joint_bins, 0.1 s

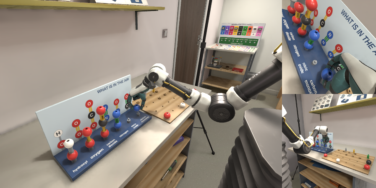R joints 29 5 89 11 -81 -10, 584 -241 90, -1 -1 -100, 98 19 -1, 29, tips 15 25 124, 24 70 125, 6 69 125, -10 42 56, -22 42 51. Torso joints 402. Base. Camera 338 391 520, 29 -84 -46, -95 -32 -2

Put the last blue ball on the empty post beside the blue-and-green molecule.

133 123 121 125 130 126 39 128 128 128 128 128 128 128 128 128 128 128 128 128 128 128 128 128 128 128
